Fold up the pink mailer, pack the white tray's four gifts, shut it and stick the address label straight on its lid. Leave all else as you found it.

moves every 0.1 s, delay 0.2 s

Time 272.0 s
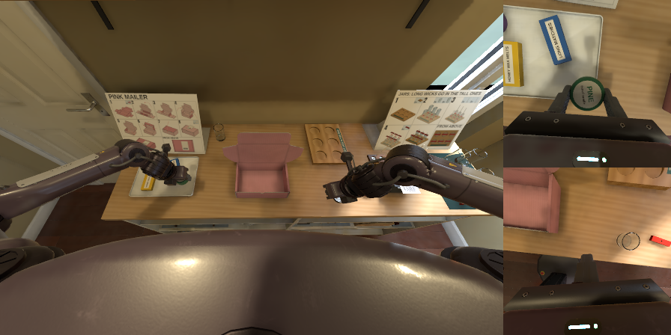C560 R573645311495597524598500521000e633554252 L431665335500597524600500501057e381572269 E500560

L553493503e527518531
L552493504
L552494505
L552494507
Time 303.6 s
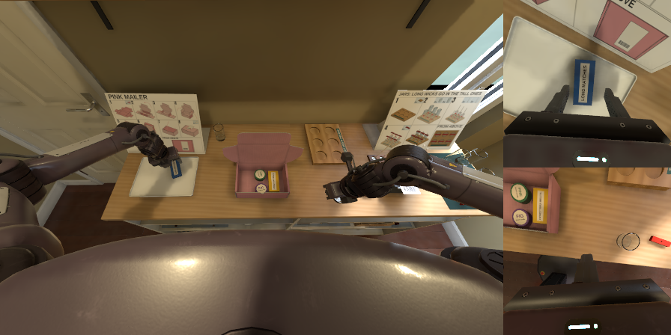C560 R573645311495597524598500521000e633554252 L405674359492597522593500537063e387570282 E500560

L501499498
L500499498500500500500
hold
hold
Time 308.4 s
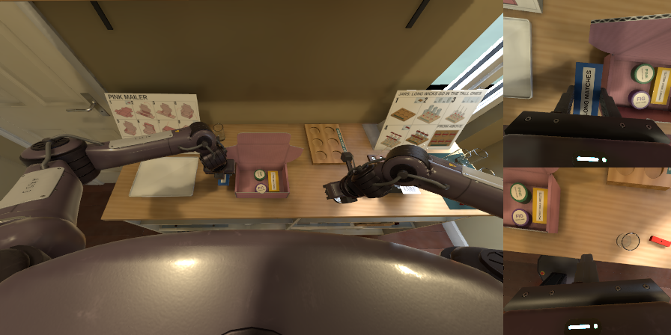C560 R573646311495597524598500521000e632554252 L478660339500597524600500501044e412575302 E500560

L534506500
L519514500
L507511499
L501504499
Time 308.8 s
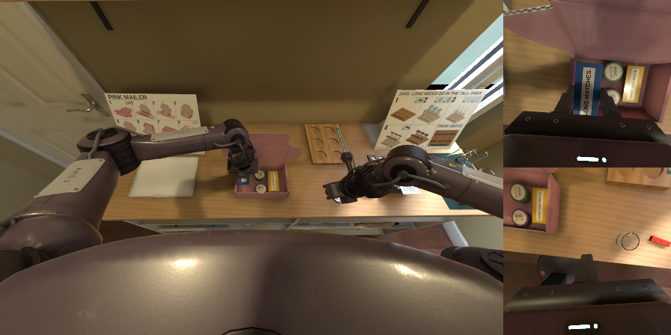C560 R572646311495597524598500521000e632554252 L495662339499597524600500501044e426578307 E500560

L499500499
hold
hold
hold
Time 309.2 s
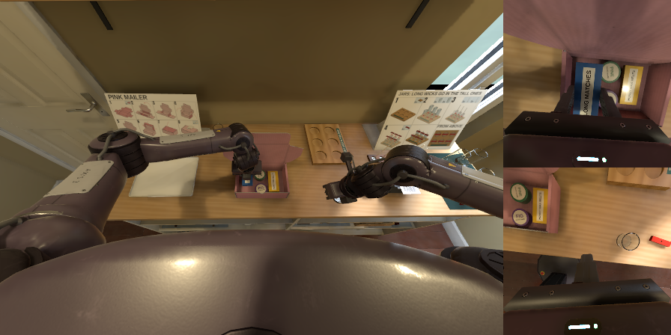C560 R572646311495597524598500521000e632554252 L497664339500597524600500501044e427579307 E500560

L499509499
L499520499
L499529499
L499533499
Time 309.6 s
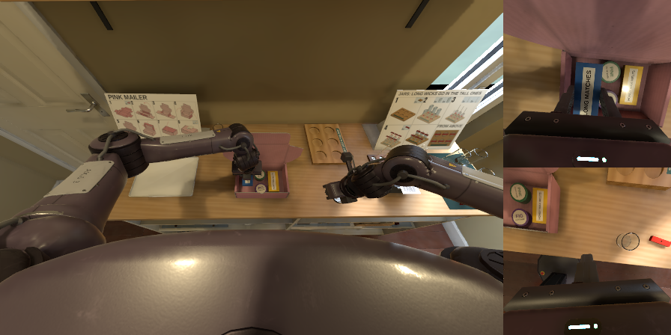C560 R572646311495597524598500521000e632554252 L497666339500597524600500501044e427579307 E500560

L498532499e507510496
L499528499e507507497
L499522498
L499515498500500500510
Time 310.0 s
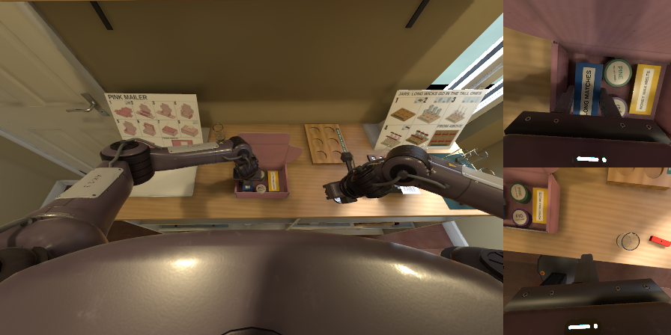C560 R572646311495597524598500521000e632554252 L497681340499597524600500501044e430585304 E500560

L499507499
hold
hold
hold
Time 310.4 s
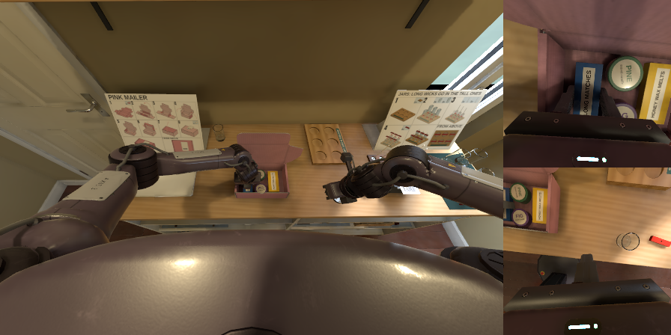C560 R572646311495597524598500521000e632554252 L497687339499597524600500501046e431587303 E500560

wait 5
L498499499
hold
hold
hold
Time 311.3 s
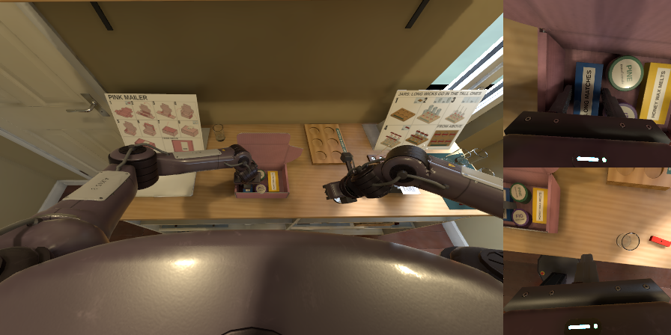C560 R572646311495597524598500521000e632554252 L497687339499597524600500501054e431587303 E500560

R493487506 L500485499499502497500
R486474514500499499500 L501469498497504495500
R480465521499499499500 L499458499496505494500e481481506
R477462523e486513541 L499455498495506493500
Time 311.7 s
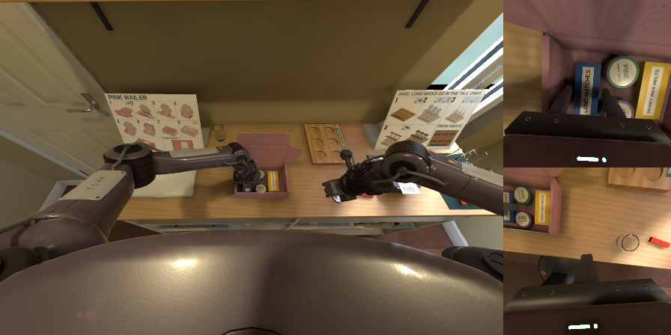C560 R570641314495597524598500522000e631556256 L497680339504598522600497498054e427585304 E500560

R480466520499500499500e487499540 L495461498495506493500
R485474515499499498500e491483534 L490471497495505494500
R488477512e491477528 L488476497496505495500
R487475513e491474525 L485478497496505495460
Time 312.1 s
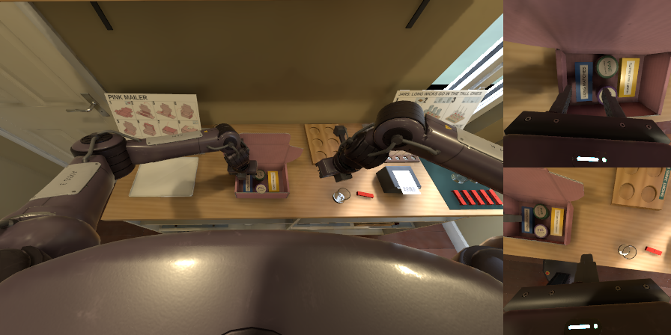C560 R562626323496598522597499523000e627555271 L495664338515598514599486491054e417576304 E500560

R483470517499499499500e485467529 L473481496496505494460e489495496
R479465522e479462533 L460485496495506492460e462490480
R472467528499499499500e474461534 L453486497495506490500
R466475531499499499500e466460535 L451487499494507491460
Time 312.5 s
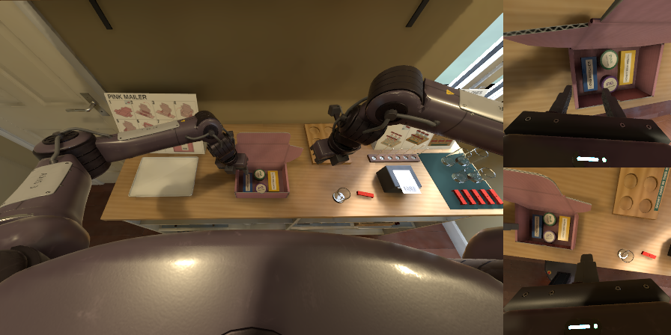C560 R556615329497598521597498524000e623545280 L487656338522597507597479485054e408573302 E500560

R464488533499499498500e458465536 L457489510494508491467
R464500535e453471534 L465489523493508490500
R464507536499499499500e450476531 L477491534493507491500
R466508535e452487527 L488492541494507492500
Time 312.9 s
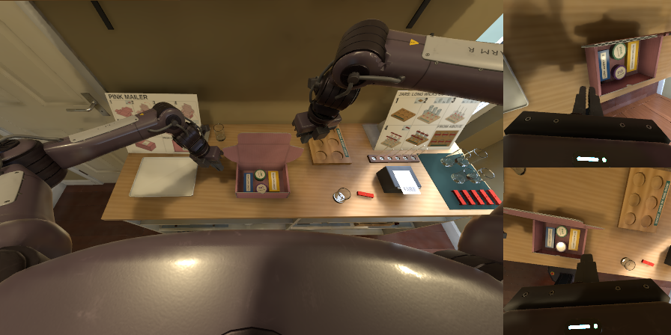C560 R541608346499598519597496525000e605526298 L466651342538592494589461476000e395567292 E500560

R471507529500499500500e460499522 L494494537496506494500
R478506521e468504517 L496495528497504496500
R488502509 L498496513
R497500499 L500497502
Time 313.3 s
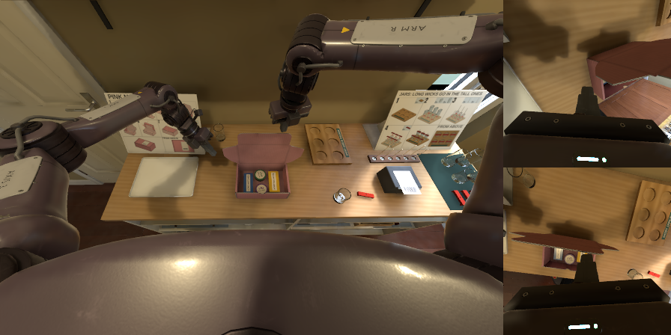C560 R527612358500599517596495526000e587523306 L462648357547587483582450472000e406564301 E500560

L501498497501500500500
R501499498500500500500
hold
L500500500
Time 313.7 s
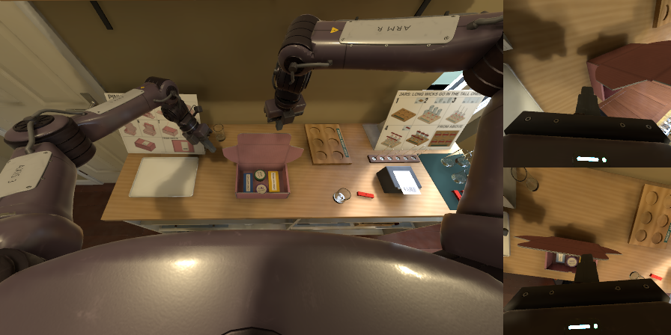C560 R526612359500598518596496526000e586523307 L461648359547587483582450471000e407564303 E500560

hold
hold
L502499497
R501498497 L503498497
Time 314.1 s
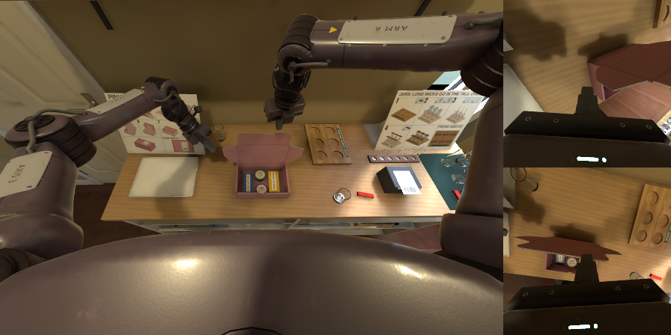C560 R526612359500599517596496526000e585523307 L461648359547587483582450471000e407564302 E500560

L502499497
hold
hold
hold
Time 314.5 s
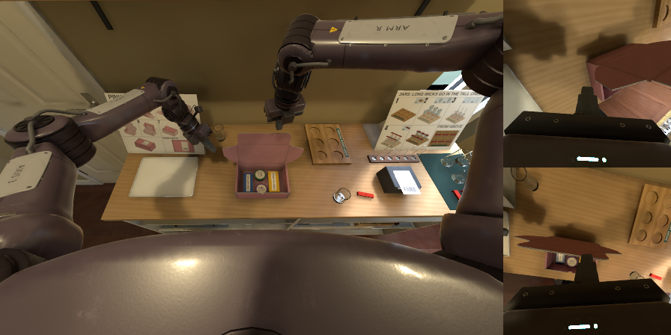C560 R526612359500598517596495526000e585523307 L462648359547587483582450471000e407564303 E500560

R501508498
R502516498
R502515498500501500500
R501509498
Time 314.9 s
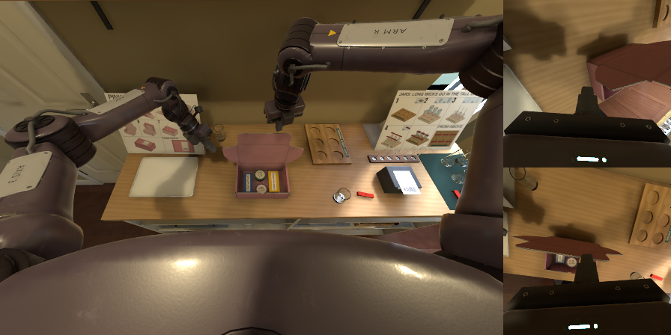C560 R526615359500599517596495526000e585525308 L462648359547587483582450471000e407564302 E500560

R501505495
R501504491
R501505486
R501507482
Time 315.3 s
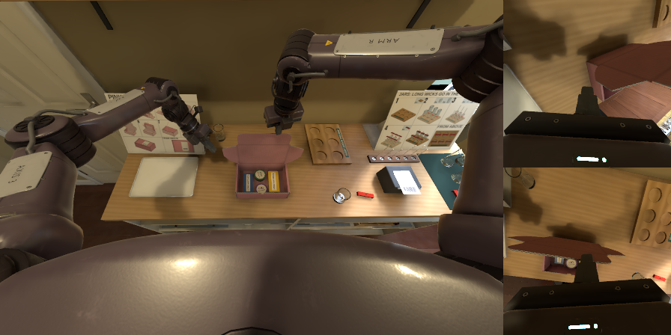C560 R526617358500598518597496525000e586526308 L462648359547587483582450471000e407564303 E500560

R501511479
R501516478
R501523478e503508501
R501530480
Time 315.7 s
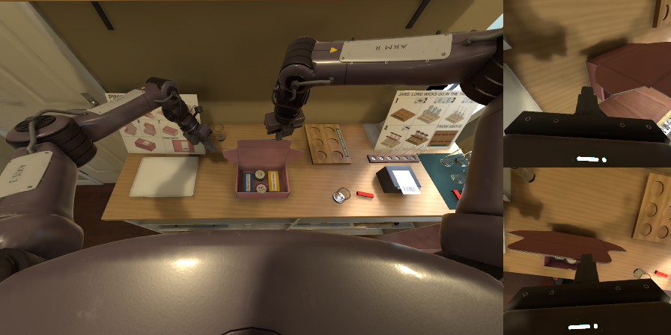C560 R526619351500598518597495525000e589527308 L462648360547587483582450471000e407564304 E500560

R501534485
R501532490
R502528493
R503523497 L501498497500500500500
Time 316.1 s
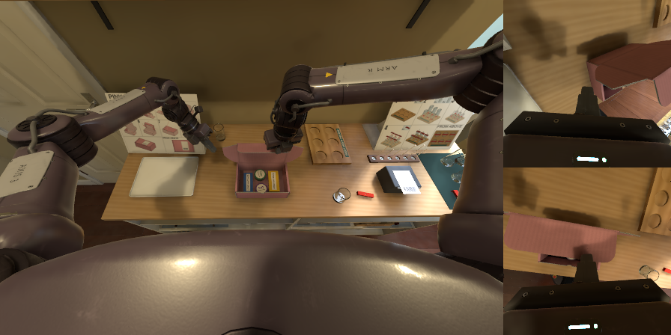C560 R526629344500599517597495525000e590530308 L462648359547587483582450471000e408564303 E500560

R503519501 L500498497
R502515503
R502502499e498500501
R502487494e501490498
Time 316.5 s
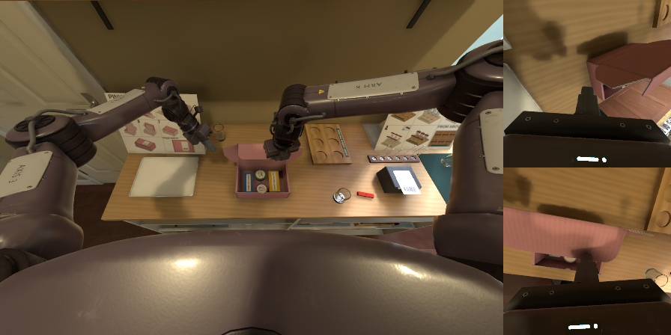C560 R527639344500599517597496525000e589536310 L462648359547587483582450471000e407564303 E500560

R502471494e504484495
R502460496500500501500e507481493 Le504497504
R504455501498499504500e514481488
R509455505495498508500e521486484
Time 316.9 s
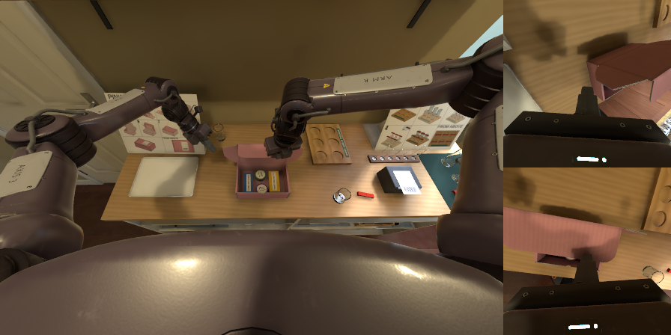C560 R527628342499598517597496525000e591530307 L462648359547587483582450471000e407563303 E500560

R526470506493497510500e532496478
R542487505493497511500e539505473
R551499502493497510500e539512471
R552505501493497510500e531513474
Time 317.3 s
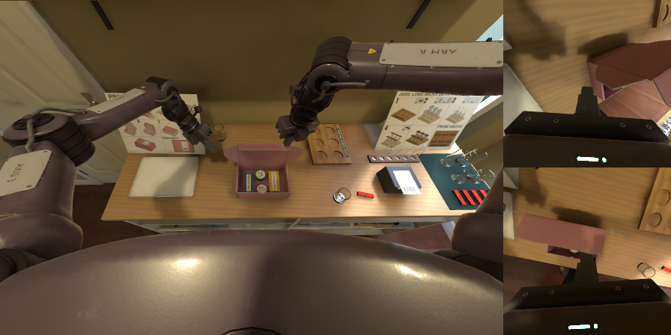C560 R537616345486599508595512529000e606528297 L462648359547587483582450471000e408563303 E500560

R547513503493498510500e520513482
R540521508493498510500e511514492
R528532513494497509500e498516507
R516541517494497509500e487519520
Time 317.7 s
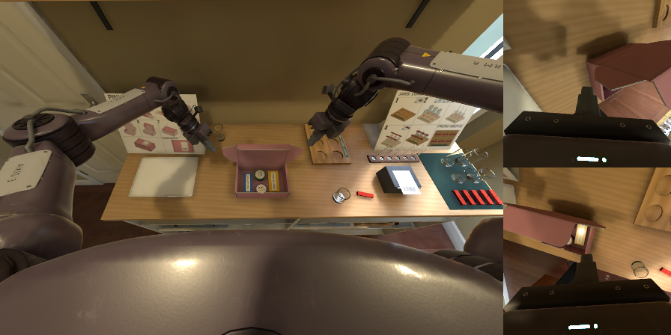C560 R557621348470595497591530530000e616534288 L461648359547587483582450471000e406563303 E500560

R509545519494498509500e479522527
R508544519495498509500
R507537515496498507500
R505528510497499505500
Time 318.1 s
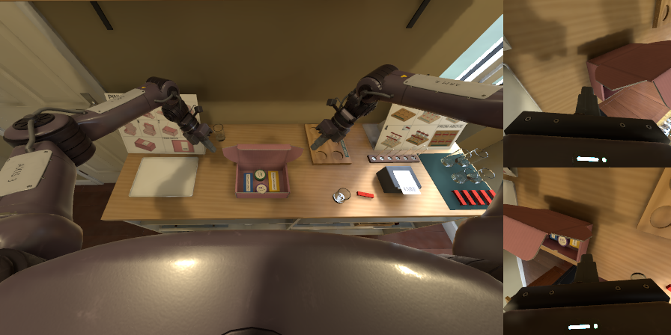C560 R564640356457589486584545530000e609543296 L462648359547587483582450471000e407563303 E500560

R502514504
R500503500500500501500
hold
hold
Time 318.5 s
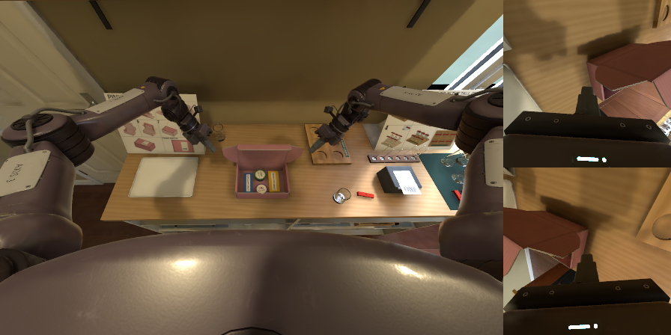C560 R565648359453586483581550530000e603548301 L462648359547587483582450471000e406563302 E500560

hold
hold
R499499499
R498499499 L500499498
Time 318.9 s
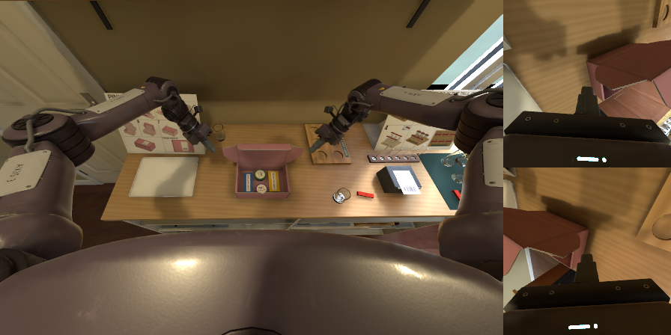C560 R565648359453586483581550530000e603548301 L462648359547587483582450471000e407563303 E500560

hold
hold
hold
R493500499 L507499498
R487499499 L514499498
